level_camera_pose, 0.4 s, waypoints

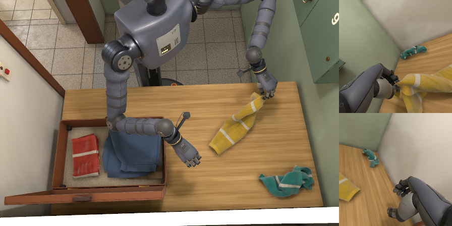R 76 1169 242, 17 99 -3, 69 -14 -72, 43, tips 15 18 124, 21 76 125, 4 76 125, -12 77 122, -28 79 109. L 439 1194 539, 14 97 -18, -60 23 77, 0, tips 14 -43 124, 23 -58 126, 4 -58 127, -12 -49 122, -27 -51 110. Base. Camera 1402, -2 94 35, 100 2 0
R519792311517599497569486428043t500500500i500500500m500500500r500500500l500500500 L610798385514597482440523577000t500500500i500500500m500500500r500500500l500500500 B500500500

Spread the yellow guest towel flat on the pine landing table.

R519792311517599497568486428044 L613810390513598485436520575000t508458472i497525488m500518491
